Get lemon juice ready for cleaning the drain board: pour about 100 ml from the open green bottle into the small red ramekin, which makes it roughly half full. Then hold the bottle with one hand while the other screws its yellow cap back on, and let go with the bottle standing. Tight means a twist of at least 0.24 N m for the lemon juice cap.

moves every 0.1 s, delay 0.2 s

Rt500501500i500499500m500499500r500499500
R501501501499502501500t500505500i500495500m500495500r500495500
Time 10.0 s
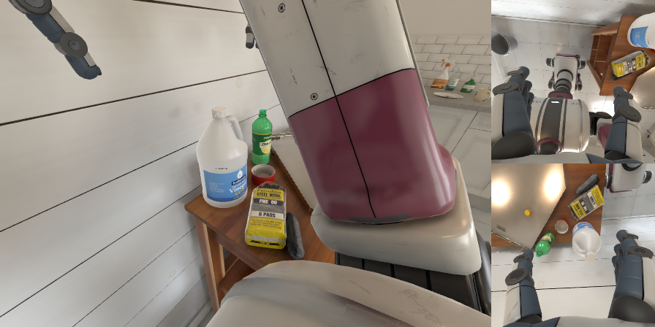C533 R518503371500600500439500421126t500425645i523574647m500574647r477574647e501473299 L450506285500600500561500579126t500576645i523426647m500426647r477426647e438472210

R502504502498504502500
R503508505495508504500t500504500i500496500m500496500r500496500
R504512507492512507500t500503500i500497500m500497500r500497500
R507518510490517510500t500503501i500499500m500499500r500499500
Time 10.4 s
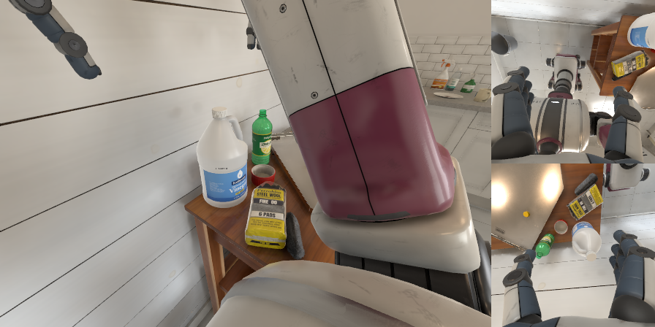C533 R518504372498600498436497423122t500429645i523569647m500569647r477569647e501474300 L450506285500600500561500579126t500576645i523426647m500426647r477426647e438472210

R509522512488522512500t500512503i500494501m500494501r500494501
R510524513486525514500t500502500i500499500m500499500r500499500
R510525514485526515500t500510502i500494501m500494501r500494501
R511526514485526515500t500495498i500502499m500502499r500502499e527507526
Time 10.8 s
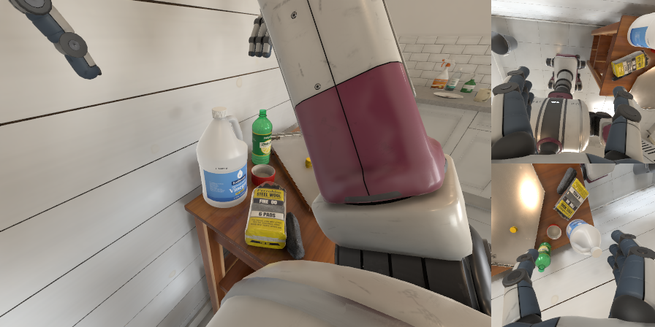C533 R521513376477596483418472451110t500436647i523564647m500564647r477564647e509476314 L450506285500600500561500579126t500576645i523426647m500426647r477426647e438472210

R511526513485525514500t500502500i500498500m500498500r500498500e528506522
R510526512485525514500t500494498i500503499m500503499r500503499e528506520
R510526512485526515500e532504515
R509527513485526515500e531505514
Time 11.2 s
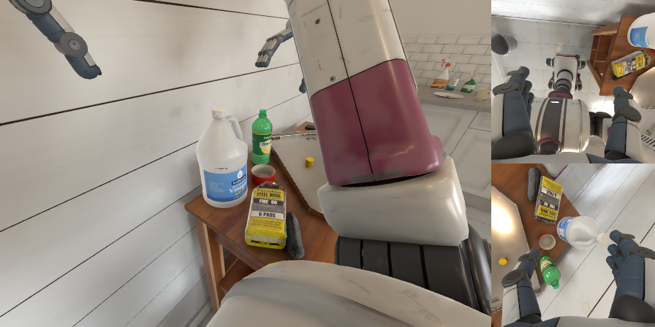C533 R525523382450583476415447492110t500436647i523564647m500564647r477564647e520480324 L451506285500600500561500579126t500576645i523426647m500426647r477426647e438471210

R509527514485526514500t500498499e525508515
R508528514484525514500
R507529515484525514500
R507529516484525515500
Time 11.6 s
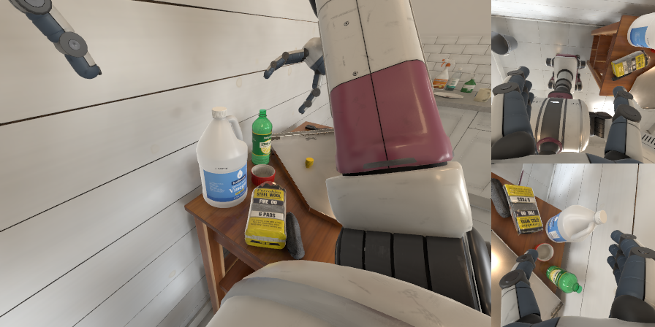C533 R528533387428567482431435531115t500433645i523565647m500565647r477565647e530482329 L450506285500600500561500579126t500576645i523426647m500426647r477426647e438472210

R506530517484525515500
R505531517484524515500
R504532519483524515500
R503533520483524515500
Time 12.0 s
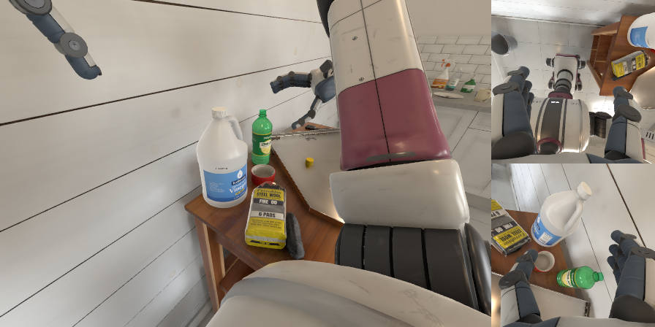C533 R530547395410544499469436571115t500432645i523566647m500566647r477566647e540490337 L450506285500600500561500579126t500576645i523426647m500426647r477426647e438472210

R502534521483523515500
R500534523483523516500
R498535525482522517500
R498536525482522517500
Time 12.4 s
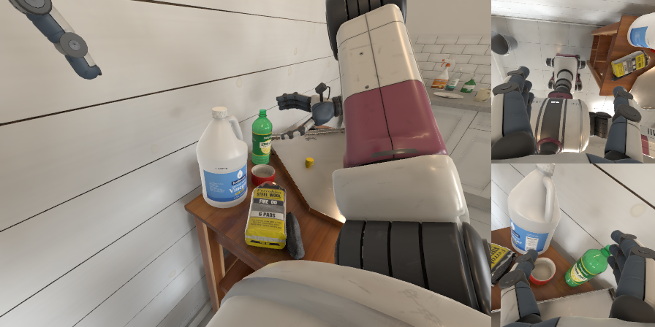C533 R531559404406527519504452588116t500432645i523566647m500566647r477566647e545496342 L450506285500600500561500579126t500576645i523426647m500426647r477426647e438472210

R498536525482522516500
R498532523484520514500
R498527519487517512500
R498520514491512509500
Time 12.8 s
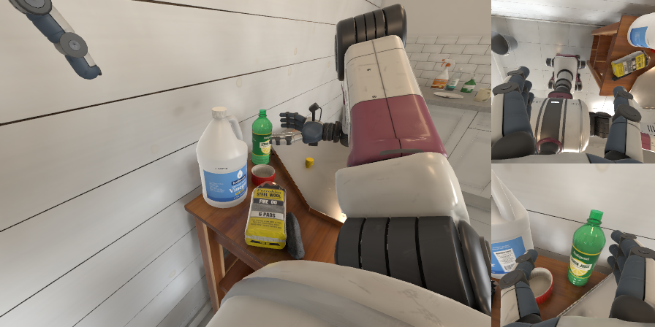C533 R530574415411513544541483589116t500432645i523566647m500566647r477566647e552505347 L450506285500600500561500579126t500576645i523426647m500426647r477426647e438472210

R498512509494508506500
R499506505496504503500
hold
hold
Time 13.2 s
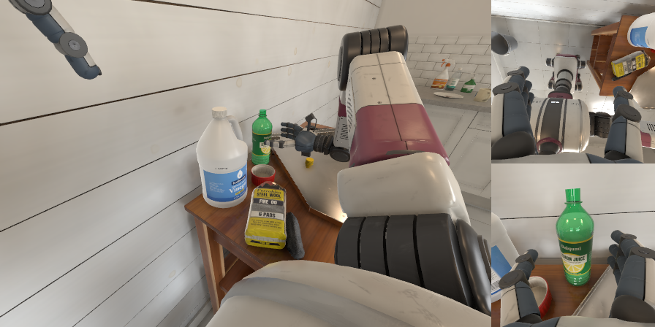C533 R530582421418508556556501583116t500432645i523566647m500566647r477566647e556511349 L450506285500600500561500579126t500576645i523426647m500426647r477426647e438472210

R499500500t500501500i500499500m500499500r500499500
R495501503t500506500i500495500m500495500r500495500
R490504506
R484507511501500499500i500495500m500496500r500496500
R478509516i500498500m500498500r500498500
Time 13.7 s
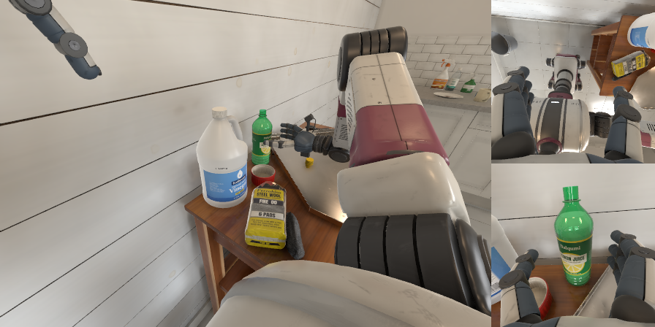C533 R528582422418508556556501583110t500436645i523563647m500563647r477563647e555512350 L450506285500600500561500579126t500576645i523426647m500426647r477426647e438472210

R475510518t500503501i500497500m500497500r500497500
R475511517t500500499i500497500m500497500r500497500
R475511517t500508500i500489500m500489500r500489500
R476510517t500510499i500489500m500489500r500489500
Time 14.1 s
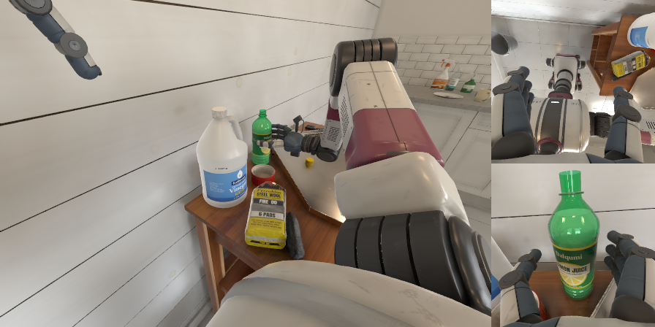C533 R520586427418509556556499583104t500438645i523560647m500560647r477560647e554516351 L450506285500600500561500579126t500576645i523426647m500426647r477426647e438472210

R481508513t500510500i500495500m500495500r500495500
R487505509500501499500t500506500
R494502504t500505501i500495500m500495500r500495500
Rt500498500i500498500m500497500r500497500
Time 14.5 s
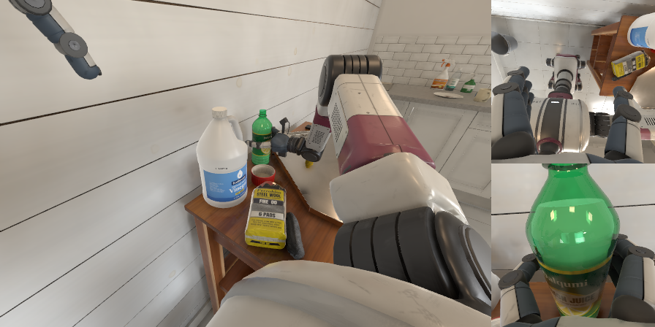C533 R510590434418509556556499583085t500447645i523550647m500550647r477550647e550521354 L450506285500600500561500579126t500576645i523426647m500426647r477426647e438472210

Rt500502500i500498500
Rt500507500i500496500m500496500r500496500
Rt500503500i500497500m500497500r500497500
Rt500509500i500495500m500495500r500495500
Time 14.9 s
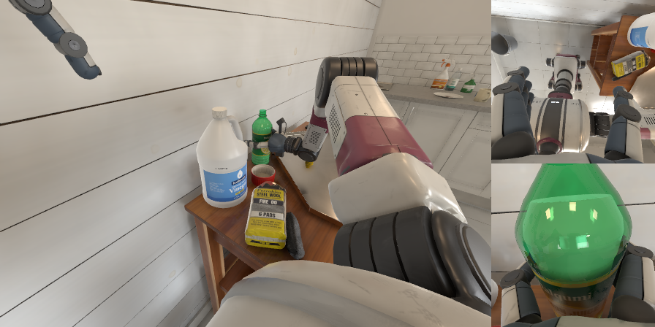C533 R509590435418509557557499582081t500448645i523547647m500547647r477547647e550522354 L450506285500600500561500579126t500576645i523426647m500426647r477426647e438472210

R500500500t500508500i500495500m500495500r500495500
Ri500495500m500495500r500495500
Rt500501499i500495500m500495500r500495500
Rt500504499i500497500m500497500r500497500
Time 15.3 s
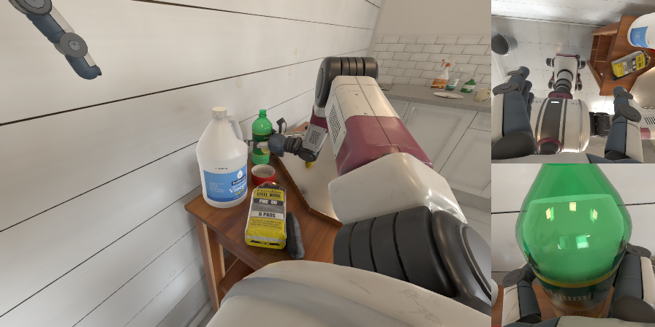C533 R509590435418509557557499582069t500456645i523543647m500543647r477543647e550522354 L450506285500600500561500579126t500576645i523426647m500426647r477426647e438472210

Rt500515497i500492499m500492499r500492499
Rt500503500i500498500m500498500r500498500
Rt500511498i500493499m500493499r500493499
Rt500518496i500489499m500489499r500489499
